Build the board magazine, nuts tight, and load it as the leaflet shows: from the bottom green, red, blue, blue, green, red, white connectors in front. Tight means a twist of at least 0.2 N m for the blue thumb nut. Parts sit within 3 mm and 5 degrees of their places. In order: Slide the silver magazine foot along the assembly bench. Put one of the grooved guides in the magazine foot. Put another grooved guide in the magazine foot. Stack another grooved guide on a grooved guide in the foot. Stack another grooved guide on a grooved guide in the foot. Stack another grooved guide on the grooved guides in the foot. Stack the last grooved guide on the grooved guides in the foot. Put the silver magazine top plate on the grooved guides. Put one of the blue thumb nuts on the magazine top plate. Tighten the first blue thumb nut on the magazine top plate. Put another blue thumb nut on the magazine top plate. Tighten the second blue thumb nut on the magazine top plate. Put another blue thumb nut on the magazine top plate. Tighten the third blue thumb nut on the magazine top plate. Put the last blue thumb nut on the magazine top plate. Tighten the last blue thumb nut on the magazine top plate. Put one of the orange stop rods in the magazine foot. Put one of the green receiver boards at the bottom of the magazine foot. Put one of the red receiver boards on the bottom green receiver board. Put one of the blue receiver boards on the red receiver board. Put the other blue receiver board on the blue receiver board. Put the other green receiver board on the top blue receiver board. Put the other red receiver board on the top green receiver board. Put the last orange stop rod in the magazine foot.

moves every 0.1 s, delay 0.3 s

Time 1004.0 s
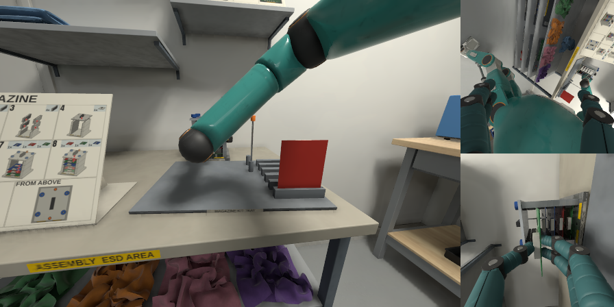C516 R479525385492505600500600495005t500489644i512511646m488511646e539471335 L442538157520558579474425561126t500575645i512426647m488426647e503507091 E454516

R498500533
R498500532
R499500527
R499499520
R499499511e496499499
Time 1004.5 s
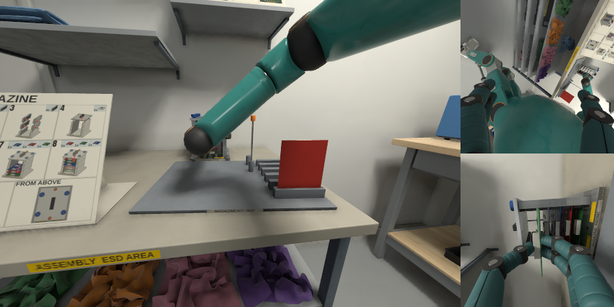C516 R478525401492505600500600495005t500489644i512511646m488511646e539473335 L442538157520558579474425561126t500575645i512426647m488426647e503507091 E454516

hold
hold
hold
R500501501t500516492i500486494m500485493
Rt500500501i500499500m500499500
